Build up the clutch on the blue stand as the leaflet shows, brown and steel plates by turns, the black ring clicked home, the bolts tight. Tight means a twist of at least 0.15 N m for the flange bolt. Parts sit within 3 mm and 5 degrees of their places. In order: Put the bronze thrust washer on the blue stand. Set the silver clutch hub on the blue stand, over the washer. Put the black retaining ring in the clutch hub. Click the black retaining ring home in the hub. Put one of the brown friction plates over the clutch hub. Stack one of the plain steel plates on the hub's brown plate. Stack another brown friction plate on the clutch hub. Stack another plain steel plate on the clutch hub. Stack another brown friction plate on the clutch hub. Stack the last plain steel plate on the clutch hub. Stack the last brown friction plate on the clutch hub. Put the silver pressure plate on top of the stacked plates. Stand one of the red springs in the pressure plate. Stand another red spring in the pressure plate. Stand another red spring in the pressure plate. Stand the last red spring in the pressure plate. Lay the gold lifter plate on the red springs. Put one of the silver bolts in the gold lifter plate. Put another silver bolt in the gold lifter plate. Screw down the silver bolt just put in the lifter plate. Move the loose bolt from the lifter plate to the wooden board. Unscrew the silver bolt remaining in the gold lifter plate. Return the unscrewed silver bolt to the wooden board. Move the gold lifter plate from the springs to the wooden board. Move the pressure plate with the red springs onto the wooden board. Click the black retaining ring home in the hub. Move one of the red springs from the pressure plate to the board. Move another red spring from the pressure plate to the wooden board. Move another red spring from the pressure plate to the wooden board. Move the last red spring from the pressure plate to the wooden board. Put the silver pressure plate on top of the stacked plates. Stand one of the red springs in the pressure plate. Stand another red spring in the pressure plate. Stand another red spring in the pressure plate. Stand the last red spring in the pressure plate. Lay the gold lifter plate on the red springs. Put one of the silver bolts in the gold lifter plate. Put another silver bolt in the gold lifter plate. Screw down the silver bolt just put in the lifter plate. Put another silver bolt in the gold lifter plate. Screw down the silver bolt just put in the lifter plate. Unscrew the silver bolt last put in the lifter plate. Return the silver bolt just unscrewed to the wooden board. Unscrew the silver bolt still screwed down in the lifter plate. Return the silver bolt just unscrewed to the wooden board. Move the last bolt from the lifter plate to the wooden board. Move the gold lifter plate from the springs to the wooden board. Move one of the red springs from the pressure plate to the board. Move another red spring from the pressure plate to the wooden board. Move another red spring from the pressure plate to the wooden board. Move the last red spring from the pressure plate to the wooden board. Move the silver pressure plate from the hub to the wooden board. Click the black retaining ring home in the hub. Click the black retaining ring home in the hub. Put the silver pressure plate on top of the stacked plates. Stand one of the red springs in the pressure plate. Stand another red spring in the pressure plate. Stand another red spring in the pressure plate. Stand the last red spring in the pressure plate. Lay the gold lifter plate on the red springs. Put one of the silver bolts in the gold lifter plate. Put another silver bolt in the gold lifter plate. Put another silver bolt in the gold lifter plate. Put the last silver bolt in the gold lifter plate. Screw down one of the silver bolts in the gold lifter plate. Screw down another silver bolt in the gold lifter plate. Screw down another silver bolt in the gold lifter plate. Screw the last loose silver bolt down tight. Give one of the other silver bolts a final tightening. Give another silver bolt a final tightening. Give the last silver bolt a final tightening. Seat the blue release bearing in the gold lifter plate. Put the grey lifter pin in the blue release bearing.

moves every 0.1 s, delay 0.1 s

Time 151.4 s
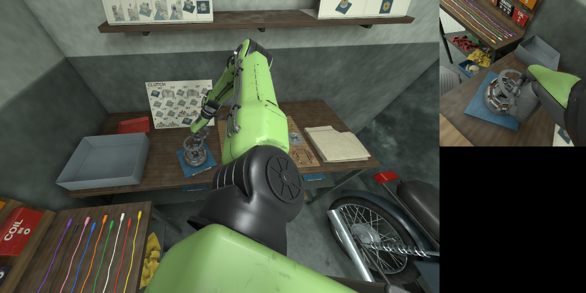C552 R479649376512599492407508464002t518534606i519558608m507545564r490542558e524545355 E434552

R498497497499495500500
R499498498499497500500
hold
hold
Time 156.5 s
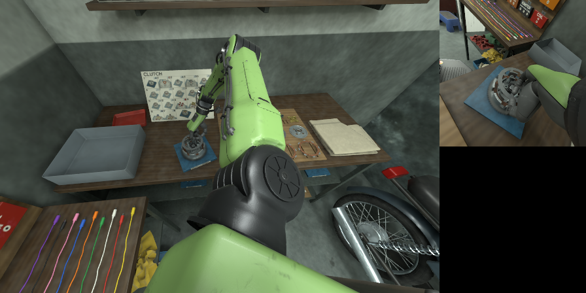C552 R478645376516599494416510448003t518533607i519557608m507545564r490542558e517542355 E434552

R500505500e500506500
R500505500e500505500
R499505500e500505500
R499505500e500505500
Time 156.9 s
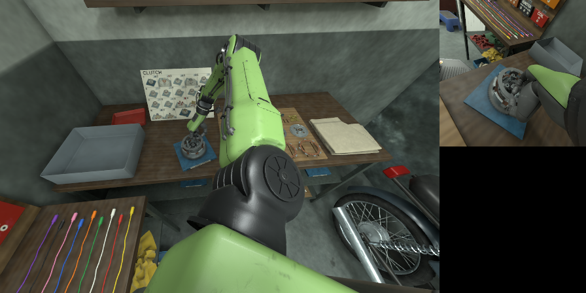C552 R478645376516599494415510448003t518533607i519557608m507545564r490542558e517542355 E434552

R500504500e500505500
R500503500e500504500
R500504499e500504500
R500504499e500504500
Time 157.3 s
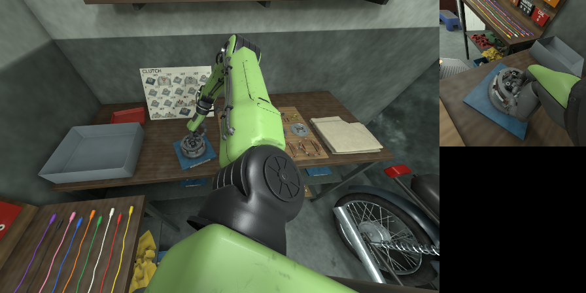C552 R478645376516599494415510448003t518533607i519557608m507545564r490542558e517542355 E434552

R500503500e500503500
R500502500e500503500
R500502500e500502500
R500502499
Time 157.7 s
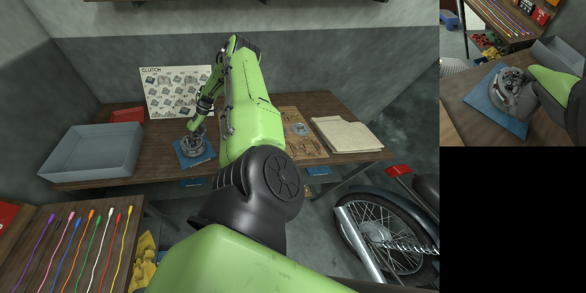C552 R478645376516599494415510448003t518533607i519557608m507545564r490542558e517542355 E434552

hold
R500501500
hold
hold
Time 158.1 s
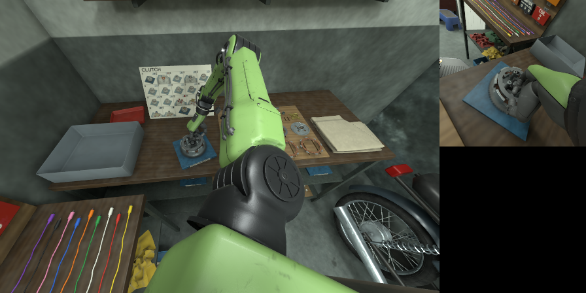C552 R478645376516599494416510448003t518533607i519557608m507545564r490542558e517542355 E434552

hold
R500500499i500497498
Rt500501500i500499500
Rt500499500i500501500
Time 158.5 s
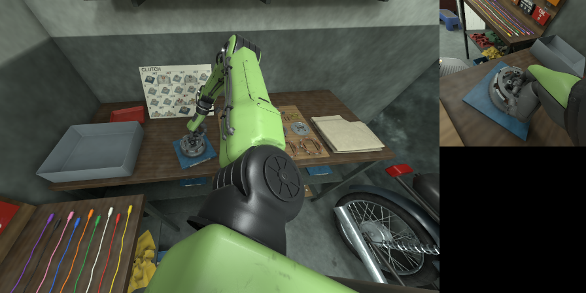C552 R478645376516599494416510447003t518533607i519557608m507545564r490542558e517542355 E434552

Rt500497500i500502500
Rt500495501i500504499
Rt500495501i500504500
Rt500497500i499506500m500500502r500499504
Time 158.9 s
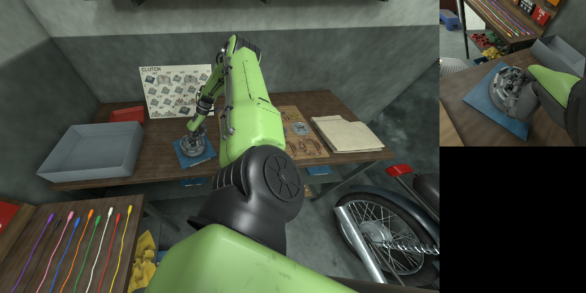C552 R478645376516599494415510448008t518530607i519560608m507545564r490542558e517542355 E434552

Rt500499499m500497506r500499505
Rm500499506r500498506
Rm500500506r500499505
Rm499500507
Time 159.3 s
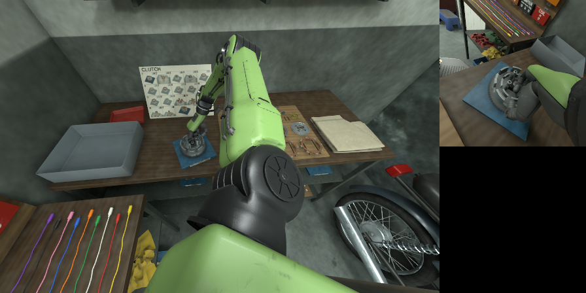C552 R478645376516599494415510448011t518528606i518565608m507543570r490540563e517542355 E434552

Rm500500505
Rm500500502
hold
hold
R500495500498499500500
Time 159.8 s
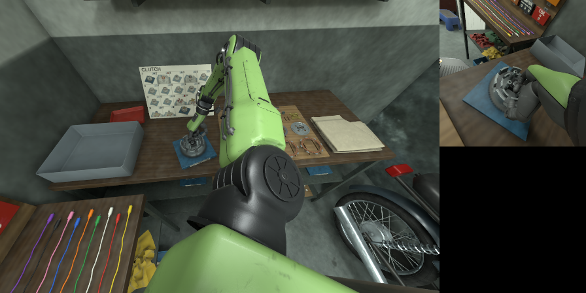C552 R478645376516599494415510448011t518528606i518566608m506543575r490540566e517542355 E434552

R500490501497498501500
R500489501497498501500
R500491500497499500500
R500493499498499500500
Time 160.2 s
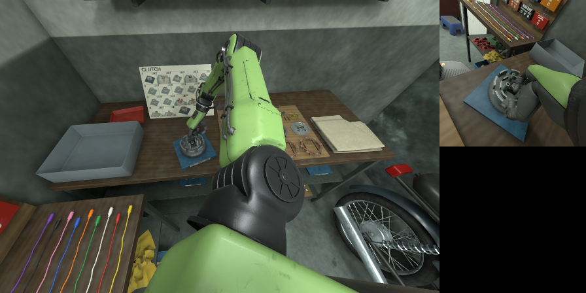C552 R478642376515598490417507445011t518528606i518566608m506543575r490540566e517542355 E434552

R500495500498499500500
R500497500
hold
hold
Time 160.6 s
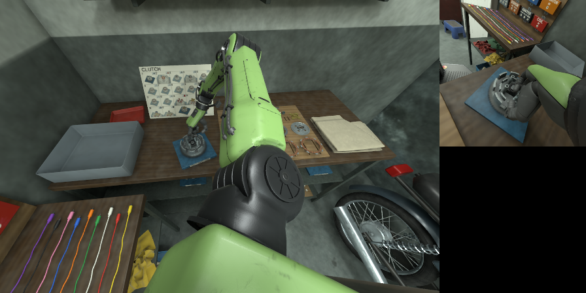C552 R478640376515598488417506444011t518528606i518566608m506543575r490540566e516542355 E434552

hold
B498500493
B495500480
R502500500 B492500465
B489500453
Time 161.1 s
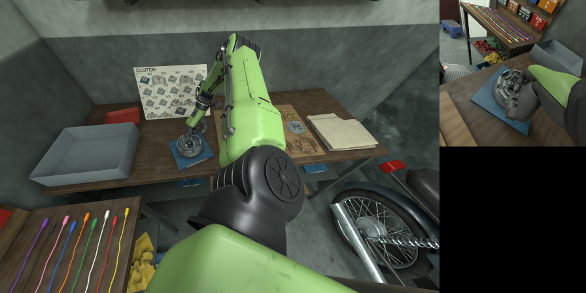C552 R478640376515598488417506444011t518528606i518566608m506543575r490540566e515541355 E434552

R503500500 B486501443
B484501435
B483501430
B483501429
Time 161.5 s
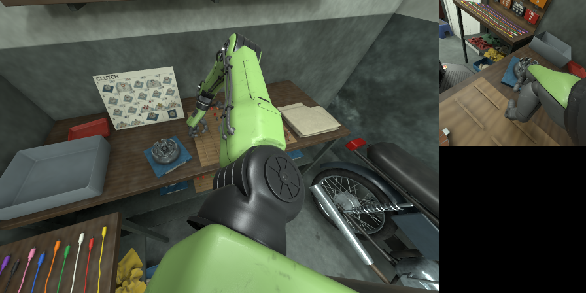C552 R478640376515598488417506444011t518528606i518566608m506543575r490540566e512542356 E434552

B483501429
B485501433
B486501440
B488501449
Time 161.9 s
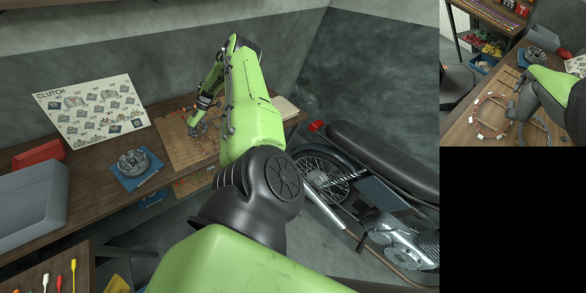C552 R478640376515598488417506444011t518528606i518566608m506543575r490540566e513542356 E434552

B491501461
B495500474
R497500500 B498500488
R496500499
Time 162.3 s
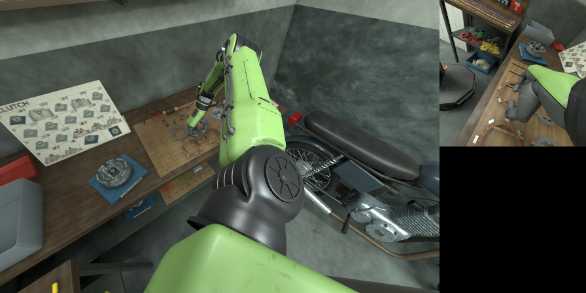C552 R478640376515598488417506444011t518528606i518566608m506543575r490540566e515542356 E434552

hold
R500500500
hold
hold
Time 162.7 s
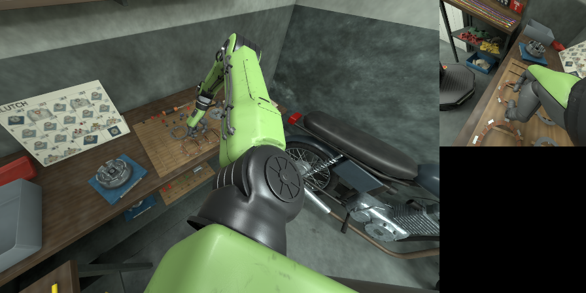C552 R478640376515598488417506444011t518528606i518566608m506543575r490540566e517542355 E434552

hold
hold
Rt500500501i500501502
Rt500494508i498508510
Rt501481516i497522516
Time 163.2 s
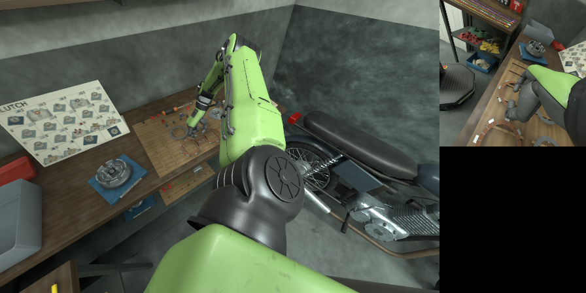C552 R478640376515598488417506444011t518528607i518566608m506543575r490540566e517542355 E434552

Rt499469516i498530514
Rt501469509i500529505
Rt498478501
Rt498489498i501508498
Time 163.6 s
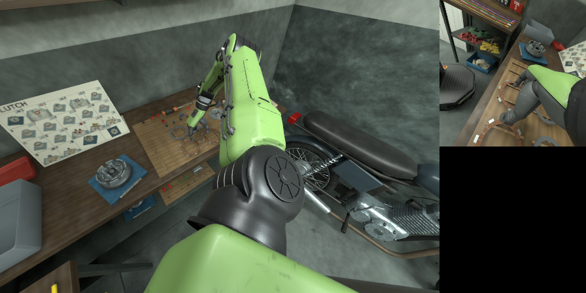C552 R478640376515598488417506444056t518499625i515598625m506543575r490540566e516542355 E434552

Rt497495499i500503499
hold
hold
R496502498501504500500t500511502i500488502
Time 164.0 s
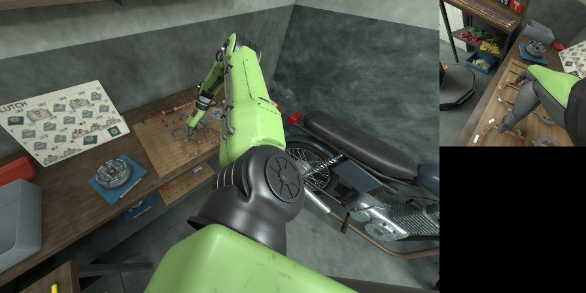C552 R478640376515598488417506444072t515488623i515605623m506543575r490540566e516542355 E434552

R491505497502509501500i500481502
R487507496503514501500t500513501
R485508495503516501500t500510500i500488500
R484509494503518502500t500509500i500488500
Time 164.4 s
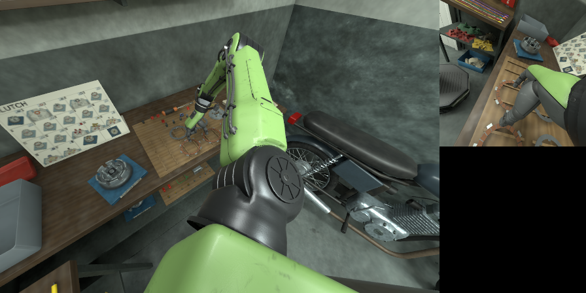C552 R474642375513599489411507455052t515499625i515588625m506543575r490540566e519541355 E434552

R484509493504518502500t500510500i500488500
R484508493504518502500t500510500i500488500
R485506493504518503500t500509500i500490500
R486506493504519503500t500509500i500495500
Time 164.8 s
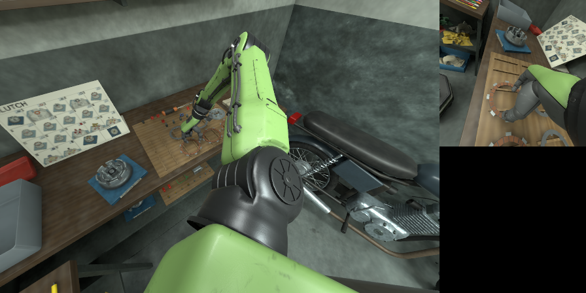C552 R467646372508599491402507481033t515511625i515575626m506543575r490540566e522541355 E434552

R488505492504519503500t500509500i500496500
R489503492503518503500i500499500
R490502491503518503500t500503499i500494499m500500499r500500499
R492501491504518503500t500503500i500499500r500500501
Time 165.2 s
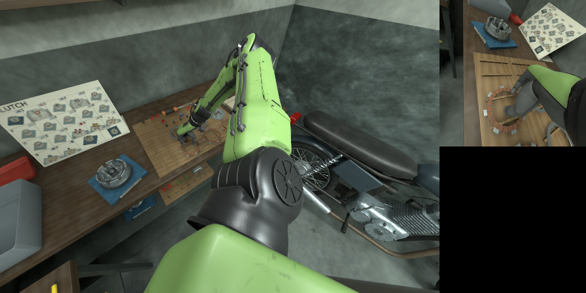C552 R462648369503600495400503509020t515521625i515569626m506543575r490540566e526542355 E434552

R494499491504518503500t500504499i500497499r500500501
R496497490504518503500t500508499i500495499m500500498r500500498
R498495490504518503500t500502500i500501500m500500501r499500500
R501495491503518503500r500500501
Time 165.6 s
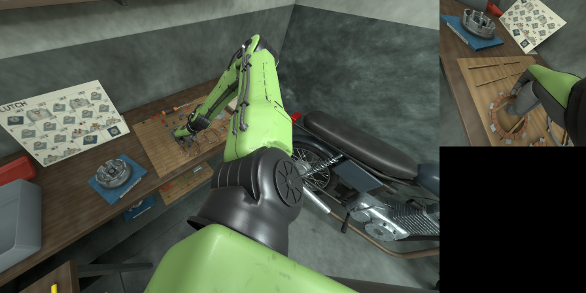C552 R458647365498600501407497536013t515526624i516565625m506543573r490540566e528543355 E434552

R504496492503518503500r500500501
R509498492503518503500
R513500494502518503500i499501500
R518505496501517502500
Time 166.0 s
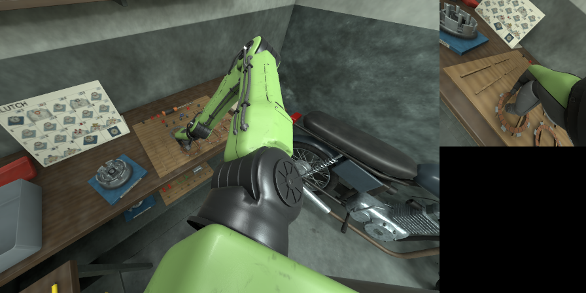C552 R460646362494600506420491559014t515526624i516567625m506543575r490540566e530544355 E434552

R521509498500516500500
R519511500499512500500
R514510501498508499500
R511508501499506499500
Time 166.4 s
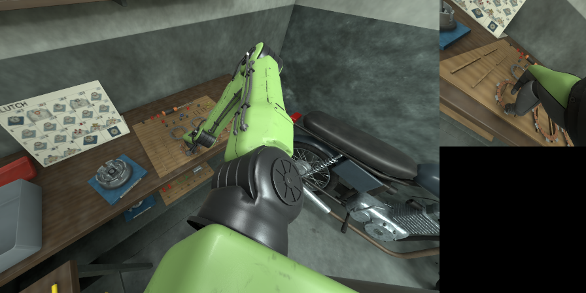C552 R468649361494600508436490576014t515526624i515567625m507543575r490540566e533547354 E434552

R506505501
R503503500499501500500
hold
hold
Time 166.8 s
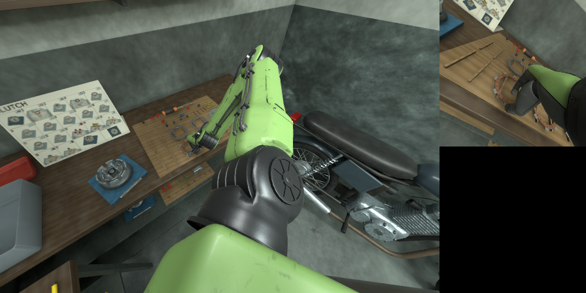C552 R472652361495600506440492580014t515526624i515567625m507543575r490540566e533548354 E434552

hold
hold
hold
hold
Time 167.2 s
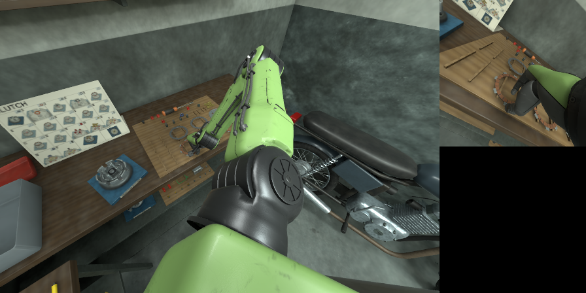C552 R471652361495600506440492580014t515526624i515567625m507543575r490540566e533548354 E434552

R500505500498500498500
R500510499496500497500
R499511499496500497500
R499510500497500497500
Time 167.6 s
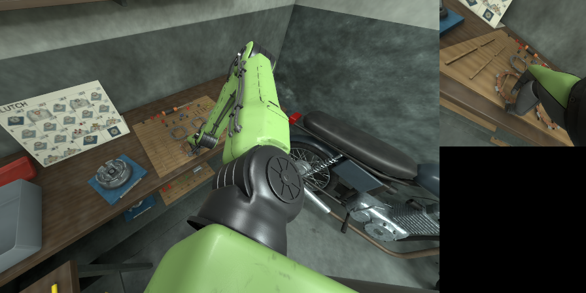C552 R472654361497600503440496580014t515526624i515567625m507543575r490540566e527546355 E434552

R500507500498500498500
R500505500499500499500
hold
hold
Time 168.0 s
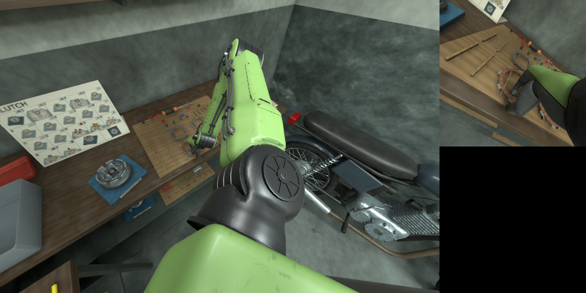C552 R471657361500600500440500580014t515526624i515567625m507543575r490540566e519544356 E434552

R500500500500500500500
Rt500506500i500496500
hold
Ri500496500
Rt500505500i501496500
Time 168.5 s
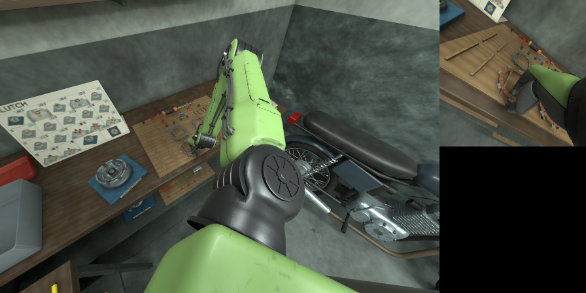C552 R472657361500600500440500580009t515530625i515565625m507543575r490540566e518544356 E434552

Rt500504500i501496500
Rt500505500i501496500
Rt500502499i500498499
Rt500507498i500493498m500500498r500500499
